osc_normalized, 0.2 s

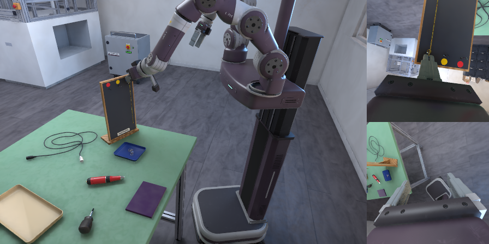R 229 -393 372, 43 5 -90, -49 -83 -28, 94. L 584 -35 305, 54 -63 -55, 76 65 1, 2. Base. Camera 490 962 693, -13 -84 -53, -99 13 4

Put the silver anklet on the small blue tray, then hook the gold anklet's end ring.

[0.000, 0.000, 0.000, 0.000, 0.000, 0.000, -1.00, 0.000, 0.000, 0.000, 0.000, 0.000, 0.000, 0.88, 0.000, 0.000, 0.000]
